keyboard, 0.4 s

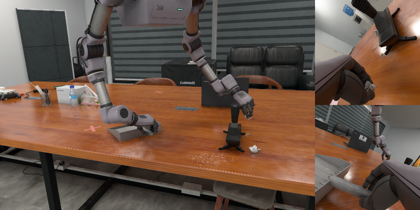R -60 451 1121, 20 91 37, 82 -36 45, 20, tips 15 30 124, 22 64 125, 5 64 125, -12 63 122, -31 60 109. L 490 442 1291, 37 93 -3, -18 11 98, 7, tips 15 -34 124, 21 -57 125, 5 -57 125, -12 -41 60, -27 -39 54. Base. Camera 1257, -1 27 96, 100 4 0

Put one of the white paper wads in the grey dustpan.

R> x15 L> a15 r3 e2 j1 x7 thumb 0 -1 0 ring 0 0 2 little 0 0 1
